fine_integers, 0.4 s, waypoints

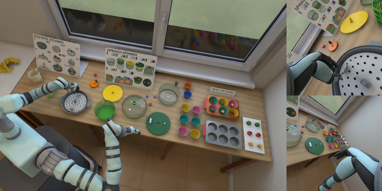R 422 -432 281, 0 0 -100, 77 -64 0, 81, tips 13 -10 103, 18 89 104, 3 90 105. L 502 180 78, -17 1 -99, -98 -4 17, 17, tips 12 -25 105, 18 -56 105, 3 -55 105. Base. Camera 143 -679 1354, 44 27 -86, 57 -82 3
42155,-43151,28061,28452,13266,-62,8060,1266,-1045,10327,1781,8908,10424,340,8969,10525,50166,18005,7799,21783,-21007,-2005,1734,1240,-2536,10451,1824,-5607,10459,342,-5453,10541,0,0,0

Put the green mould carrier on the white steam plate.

42114,-43075,28095,28436,13259,-65,8060,1258,-1031,10331,1785,8896,10429,337,8960,10529,48360,24245,8048,17677,-25144,-1579,4554,1240,-990,10464,1805,-6901,10542,342,-6753,10541,-5,-1,-1
